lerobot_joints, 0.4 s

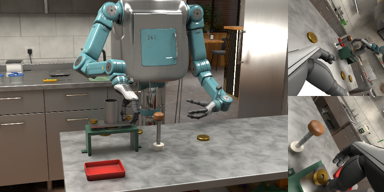R joints 20 32 -17 92 25 -60 0, 527 -320 137, 11 -14 -98, 97 24 7, 47, tips 14 15 125, 21 77 125, 5 78 125. L joints 3 8 -4 63 101 -77 -6, 326 69 97, -37 -92 13, -87 39 31, 96, tips 15 12 123, 21 -106 124, 4 -106 125. Torso joints 515. Base. Camera 1802 -787 556, -90 37 -23, 38 92 1
{"right_j1.pos": 19.5, "right_j2.pos": 31.6, "right_j3.pos": -16.9, "right_j4.pos": 91.9, "right_j5.pos": 25.5, "right_j6.pos": -59.5, "right_j7.pos": 0.5, "right_grip.pos": 49, "right_thumb_x.pos": 14.1, "right_thumb_y.pos": 15.2, "right_thumb_z.pos": 124.6, "right_index_x.pos": 21.2, "right_index_y.pos": 77.4, "right_index_z.pos": 125.3, "right_middle_x.pos": 4.6, "right_middle_y.pos": 77.8, "right_middle_z.pos": 125.4, "left_j1.pos": 2.8, "left_j2.pos": 8.4, "left_j3.pos": -3.8, "left_j4.pos": 62.7, "left_j5.pos": 100.5, "left_j6.pos": -76.6, "left_j7.pos": -6.5, "left_grip.pos": 100, "left_thumb_x.pos": 15.1, "left_thumb_y.pos": 11.9, "left_thumb_z.pos": 123.1, "left_index_x.pos": 21.2, "left_index_y.pos": -105.6, "left_index_z.pos": 124.3, "left_middle_x.pos": 4.1, "left_middle_y.pos": -106.2, "left_middle_z.pos": 125.3, "t1.pos": 514.5, "forward.pos": 0.0, "left.pos": 0.0, "turn_left.pos": 0.0}

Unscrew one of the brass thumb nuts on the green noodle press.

{"right_j1.pos": 22.0, "right_j2.pos": 28.1, "right_j3.pos": -19.0, "right_j4.pos": 90.9, "right_j5.pos": 21.9, "right_j6.pos": -61.1, "right_j7.pos": 2.3, "right_grip.pos": 47, "right_thumb_x.pos": 16.3, "right_thumb_y.pos": 17.8, "right_thumb_z.pos": 124.5, "right_index_x.pos": 20.8, "right_index_y.pos": 77.5, "right_index_z.pos": 125.5, "right_middle_x.pos": 4.5, "right_middle_y.pos": 77.7, "right_middle_z.pos": 125.4, "left_j1.pos": 2.6, "left_j2.pos": 8.4, "left_j3.pos": -3.8, "left_j4.pos": 63.0, "left_j5.pos": 100.5, "left_j6.pos": -76.7, "left_j7.pos": -6.5, "left_grip.pos": 100, "left_thumb_x.pos": 15.1, "left_thumb_y.pos": 11.9, "left_thumb_z.pos": 123.1, "left_index_x.pos": 21.2, "left_index_y.pos": -105.6, "left_index_z.pos": 124.3, "left_middle_x.pos": 4.1, "left_middle_y.pos": -106.1, "left_middle_z.pos": 125.3, "t1.pos": 514.5, "forward.pos": 0.1, "left.pos": 0.0, "turn_left.pos": 0.0}
